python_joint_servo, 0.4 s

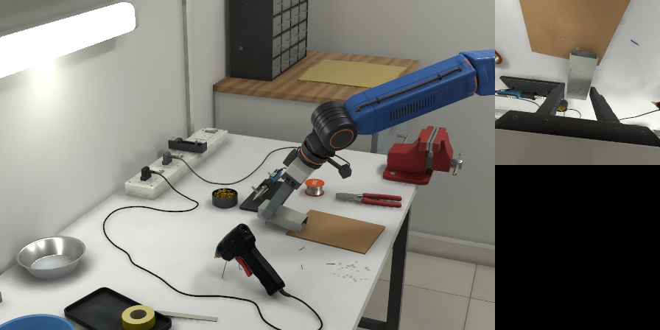R joints -79 13 95 -25 48 49, 503 669 47, 39 36 -85, -68 73 0, 63. Camera -877 1313 790, 85 -36 -38, -39 -92 0
arm.servo_j([-1.378, 0.231, 1.650, -0.437, 0.844, 0.854])
arm.gripper.move(0.063)

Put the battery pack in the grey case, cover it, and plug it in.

arm.servo_j([-1.432, 0.186, 1.838, -0.985, 0.623, 1.369])
